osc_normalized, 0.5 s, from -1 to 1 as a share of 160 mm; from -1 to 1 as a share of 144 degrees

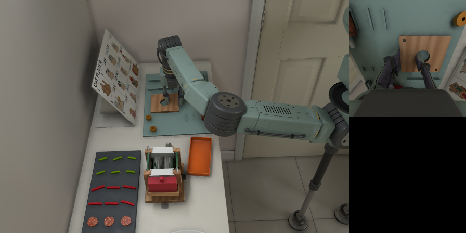R 668 -382 780, 0 0 -100, 99 -15 0, 36. Camera 781 599 1728, -8 -68 -73, -98 17 -5

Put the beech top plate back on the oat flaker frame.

[-0.001, 0.006, 0.068, 0.000, 0.000, 0.000, 0.57]
